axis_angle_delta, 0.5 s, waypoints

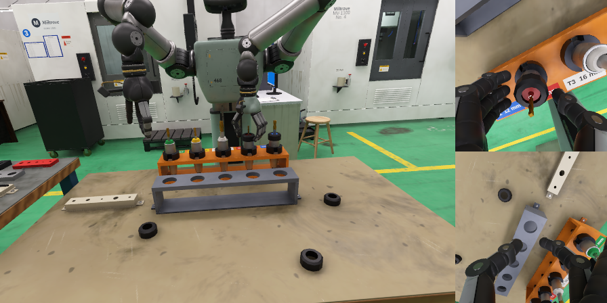R 597 -258 268, 0 1 -100, -87 -49 -1, 23, tips 0 -21 145, 23 103 129, 0 20 147, -23 103 129. L 382 54 171, 0 0 -100, -50 -86 1, 60, tips 0 40 145, 23 -37 147, 0 -38 147, -23 -37 147. Base. Camera 1265 -28 450, -93 0 -36, 2 100 -5

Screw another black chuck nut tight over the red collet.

right position: 0.0 0.0 0.0; rotation: -0.99 0.15 -0.08 0.1; thumb: 0.0 0.0 0.0; index: 0.0 0.0 0.0; middle: 0.0 0.0 0.0; ring: 0.0 0.0 0.0
left position: 0.0 0.0 0.0; rotation: 0.00 0.00 1.00 66.0; gripper: 6.0; thumb: 0.0 0.0 0.0; index: 0.0 0.0 0.0; middle: 0.0 0.1 0.0; ring: 0.0 0.0 0.0
base: 0.0 0.0 0.0
